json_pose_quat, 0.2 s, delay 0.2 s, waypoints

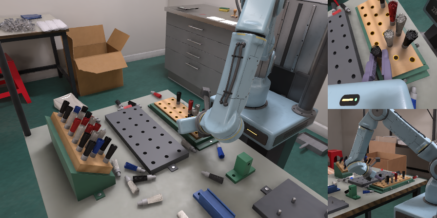R 427 58 856, -22 -81 -55, -97 25 1, 13. Base. Camera 879 525 1307, -49 -69 -53, -83 56 3
{"arm": {"position": [0.427, 0.058, 0.856], "rotation": [0.379, 0.540, -0.694, 0.288], "gripper": 0.013}, "base": [0.000, 0.000, 0.000]}

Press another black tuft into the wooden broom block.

{"arm": {"position": [0.426, 0.058, 0.857], "rotation": [0.378, 0.543, -0.694, 0.284], "gripper": 0.025}}
